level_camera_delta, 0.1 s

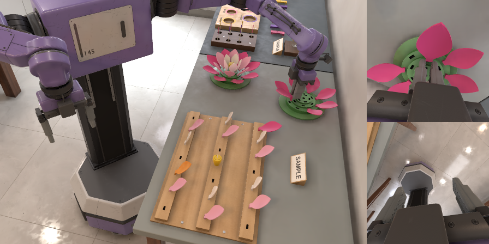R -274 606 588, 0 100 0, -86 0 -51, 94. L 417 783 943, 0 100 0, -15 0 99, 11. Base. Camera 840, 1 70 71, 100 -1 0

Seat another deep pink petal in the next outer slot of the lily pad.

R500500500 L500502500500500500496 B500500500
